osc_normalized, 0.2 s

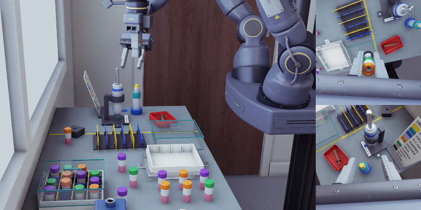R 525 -118 179, 24 59 -77, 91 -41 -3, 51. L 521 97 270, -1 0 -100, -34 -94 0, 18. Base. Camera 608 1309 528, -12 -94 -33, -99 12 3

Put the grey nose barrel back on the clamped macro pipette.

[-0.091, -0.155, -0.176, 0.116, -0.045, 0.170, 0.08, 0.164, -0.220, -0.009, 0.000, 0.000, 0.000, 1.00, 0.000, 0.000, 0.000]
